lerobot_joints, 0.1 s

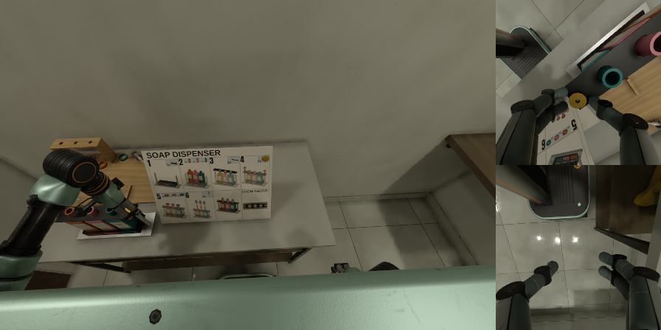R joints -58 31 134 17 -72 22, 129 -303 818, 0 0 -100, 100 0 0, 59, tips 0 -39 145, 12 38 146, -12 38 146. L joints -5 47 123 50 -107 -107, 369 363 964, 0 -1 -100, 67 74 -1, 30, tips 0 24 146, 12 -23 147, -12 -23 147. Torso joints 796. Base. Camera 122 -3 1545, 56 -3 -83, -5 -100 0
{"right_j1.pos": -58.0, "right_j2.pos": 31.4, "right_j3.pos": 133.7, "right_j4.pos": 16.6, "right_j5.pos": -72.5, "right_j6.pos": 22.2, "right_grip.pos": 47, "right_thumb_x.pos": 0.0, "right_thumb_y.pos": -38.7, "right_thumb_z.pos": 145.4, "right_index_x.pos": 11.5, "right_index_y.pos": 37.9, "right_index_z.pos": 146.4, "right_middle_x.pos": -11.5, "right_middle_y.pos": 37.9, "right_middle_z.pos": 146.4, "left_j1.pos": -5.1, "left_j2.pos": 46.7, "left_j3.pos": 123.1, "left_j4.pos": 49.7, "left_j5.pos": -107.3, "left_j6.pos": -107.2, "left_grip.pos": 24, "left_thumb_x.pos": 0.0, "left_thumb_y.pos": 24.0, "left_thumb_z.pos": 145.7, "left_index_x.pos": 11.5, "left_index_y.pos": -23.4, "left_index_z.pos": 147.1, "left_middle_x.pos": -11.5, "left_middle_y.pos": -23.1, "left_middle_z.pos": 146.7, "t1.pos": 795.6, "forward.pos": 0.0, "left.pos": 0.0, "turn_left.pos": 0.0}

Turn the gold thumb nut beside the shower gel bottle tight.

{"right_j1.pos": -58.0, "right_j2.pos": 31.4, "right_j3.pos": 133.7, "right_j4.pos": 16.6, "right_j5.pos": -72.5, "right_j6.pos": 22.2, "right_grip.pos": 48, "right_thumb_x.pos": 0.0, "right_thumb_y.pos": -39.0, "right_thumb_z.pos": 145.4, "right_index_x.pos": 11.5, "right_index_y.pos": 39.0, "right_index_z.pos": 146.6, "right_middle_x.pos": -11.5, "right_middle_y.pos": 39.0, "right_middle_z.pos": 146.6, "left_j1.pos": -5.6, "left_j2.pos": 47.3, "left_j3.pos": 123.3, "left_j4.pos": 49.9, "left_j5.pos": -106.9, "left_j6.pos": -78.8, "left_grip.pos": 24, "left_thumb_x.pos": 0.0, "left_thumb_y.pos": 24.1, "left_thumb_z.pos": 145.6, "left_index_x.pos": 11.5, "left_index_y.pos": -23.5, "left_index_z.pos": 147.0, "left_middle_x.pos": -11.5, "left_middle_y.pos": -23.3, "left_middle_z.pos": 146.7, "t1.pos": 795.6, "forward.pos": 0.0, "left.pos": 0.0, "turn_left.pos": 0.0}
